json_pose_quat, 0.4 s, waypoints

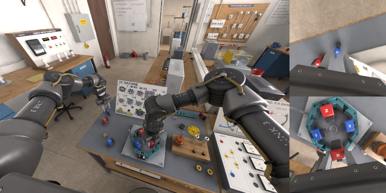R 395 26 124, 0 -1 -100, 64 -77 1, 38. L 626 447 80, 0 0 -100, 82 -57 0, 38. Base. Camera 134 17 690, 75 15 -65, 19 -98 0
{"right": {"position": [0.395, 0.026, 0.124], "rotation": [0.003, 0.940, 0.340, 0.001], "gripper": 0.038}, "left": {"position": [0.626, 0.447, 0.080], "rotation": [0.001, 0.885, 0.465, 0.001], "gripper": 0.038}, "base": [0.000, 0.000, 0.000]}

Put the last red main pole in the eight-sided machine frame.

{"right": {"position": [0.391, 0.029, 0.109], "rotation": [0.002, 0.938, 0.347, 0.002], "gripper": 0.000}, "left": {"position": [0.626, 0.446, 0.080]}}
